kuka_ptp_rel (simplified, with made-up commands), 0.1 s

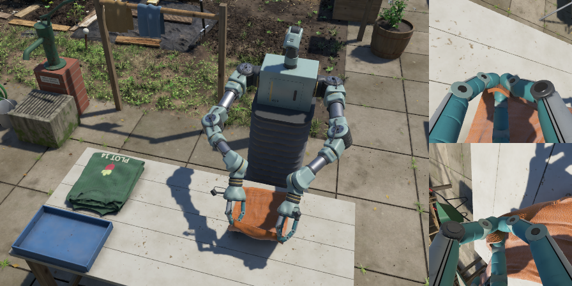R joints 78 17 -79 61 -149 65 54, 783 -98 161, 68 12 -72, -70 38 -60, 0, tips 0 -9 144, 4 -1 145, -10 2 146. L joints 93 13 -115 53 -122 41 9, 811 110 168, 72 -10 -68, 48 -63 61, 2, tips 0 8 147, 7 -5 148, -9 -4 149. Torso joints 380. Base. Camera 1757 86 1523, -71 -19 -68, -27 96 1

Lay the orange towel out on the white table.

R: PTP_REL {A1 -0.16, A2 0.32, A3 -0.07, A4 0.70, A5 -0.11, A6 0.27, A7 0.30}
R: GRIP(41.4)
L: PTP_REL {A1 0.49, A2 0.72, A3 -0.43, A4 2.32, A5 -1.43, A6 0.67, A7 1.80}
L: GRIP(51.4)
